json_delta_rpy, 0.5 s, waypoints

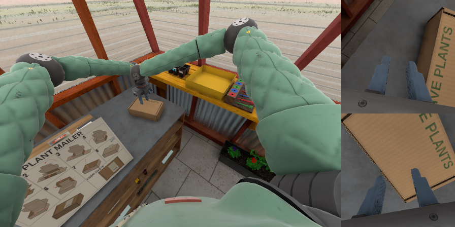R 774 27 949, -1 1 -100, 65 -76 -1, 41. L 935 -25 906, -26 -45 -86, -89 45 4, 26. Base. Head -13 47. Camera 145 -20 1479, 66 -15 -74, -22 -98 0

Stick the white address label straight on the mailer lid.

{"right": {"position": {"x": 11.2, "y": -6.5, "z": 12.9}, "rotation": {"roll": -0.4, "pitch": -0.4, "yaw": -29.2}, "grip": 0.27}, "left": {"position": {"x": -65.5, "y": 113.9, "z": 32.3}, "rotation": {"roll": -5.7, "pitch": 18.7, "yaw": 18.9}}, "base": {"forward": 0.1, "left": -0.1, "turn_left": -0.1}}
